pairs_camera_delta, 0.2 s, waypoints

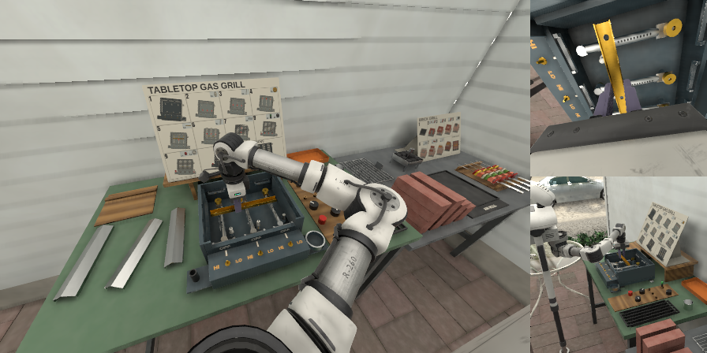R -95 100 603, -1 79 62, -31 -59 75, 19. Base. Head -19 38. Camera 1442, 0 -79 -62

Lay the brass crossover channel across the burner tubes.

position x=+8 y=+17 z=+23 rotation rx=+0.2 ry=+0.1 rz=-0.1 grip=-19 | base forward=+0 left=+0 turn_left=+0.0
